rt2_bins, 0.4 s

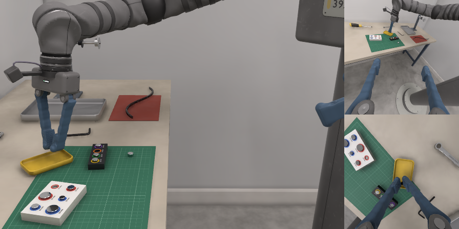R 641 -382 44, 17 5 -98, 28 -96 0, 6. L 397 109 223, 14 -85 -51, -97 -21 9, 124. Camera 947 347 409, -62 -69 -37, -75 67 0

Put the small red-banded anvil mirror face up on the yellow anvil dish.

0 127 128 127 128 128 128 246 128 128 128 128 128 128 0
